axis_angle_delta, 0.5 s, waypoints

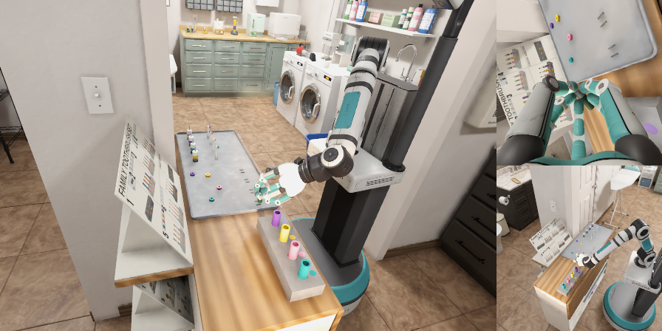R 565 233 109, 59 -50 -63, 21 85 -47, 24, tips 0 -18 145, 14 -5 146, 13 17 146, -13 16 146, -12 -4 146. Base. Camera 902 851 632, -35 -77 -53, -93 37 9

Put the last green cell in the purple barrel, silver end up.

position: -0.5 1.6 0.9; rotation: -0.71 -0.06 0.70 23.3; gripper: 2.0; thumb: 0.0 0.0 -0.1; index: -0.5 0.0 -0.2; middle: -0.4 -0.1 -0.1; ring: 0.3 0.0 -0.1; little: 0.5 0.0 -0.2
base: 0.0 0.0 0.0
